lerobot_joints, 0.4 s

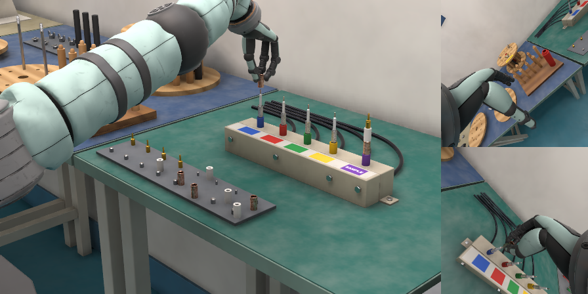R joints 117 23 -89 40 -116 76 -155, 729 -12 153, 0 0 -100, 100 -1 0, 4, tips 12 29 104, 20 44 105, 5 47 105. L joints -14 93 74 107 140 -122 61, 373 467 290, 0 0 -100, -100 0 0, 81, tips 13 10 103, 18 -89 104, 3 -90 105. Torso joints 164. Base. Camera -185 -946 544, 61 70 -38, 75 -66 -2
{"right_j1.pos": 117.5, "right_j2.pos": 22.9, "right_j3.pos": -89.4, "right_j4.pos": 39.7, "right_j5.pos": -116.5, "right_j6.pos": 75.9, "right_j7.pos": -154.8, "right_grip.pos": 4, "right_thumb_x.pos": 11.8, "right_thumb_y.pos": 29.5, "right_thumb_z.pos": 104.1, "right_index_x.pos": 20.0, "right_index_y.pos": 44.1, "right_index_z.pos": 105.1, "right_middle_x.pos": 4.8, "right_middle_y.pos": 47.1, "right_middle_z.pos": 105.1, "left_j1.pos": -14.0, "left_j2.pos": 93.1, "left_j3.pos": 74.5, "left_j4.pos": 106.9, "left_j5.pos": 140.1, "left_j6.pos": -122.5, "left_j7.pos": 60.9, "left_grip.pos": 100, "left_thumb_x.pos": 12.7, "left_thumb_y.pos": 10.3, "left_thumb_z.pos": 103.3, "left_index_x.pos": 17.8, "left_index_y.pos": -89.0, "left_index_z.pos": 104.3, "left_middle_x.pos": 3.5, "left_middle_y.pos": -89.5, "left_middle_z.pos": 105.2, "t1.pos": 163.9, "forward.pos": 0.0, "left.pos": 0.0, "turn_left.pos": 0.0}

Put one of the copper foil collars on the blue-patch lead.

{"right_j1.pos": 115.4, "right_j2.pos": 22.7, "right_j3.pos": -89.9, "right_j4.pos": 41.3, "right_j5.pos": -117.4, "right_j6.pos": 73.6, "right_j7.pos": -151.9, "right_grip.pos": 0, "right_thumb_x.pos": 11.7, "right_thumb_y.pos": 35.8, "right_thumb_z.pos": 102.2, "right_index_x.pos": 19.3, "right_index_y.pos": 41.5, "right_index_z.pos": 104.5, "right_middle_x.pos": 4.7, "right_middle_y.pos": 43.5, "right_middle_z.pos": 103.6, "left_j1.pos": -14.0, "left_j2.pos": 93.1, "left_j3.pos": 74.5, "left_j4.pos": 106.9, "left_j5.pos": 140.2, "left_j6.pos": -122.5, "left_j7.pos": 60.9, "left_grip.pos": 100, "left_thumb_x.pos": 12.7, "left_thumb_y.pos": 10.3, "left_thumb_z.pos": 103.3, "left_index_x.pos": 17.8, "left_index_y.pos": -89.0, "left_index_z.pos": 104.3, "left_middle_x.pos": 3.5, "left_middle_y.pos": -89.5, "left_middle_z.pos": 105.2, "t1.pos": 163.9, "forward.pos": -0.1, "left.pos": 0.2, "turn_left.pos": 0.0}
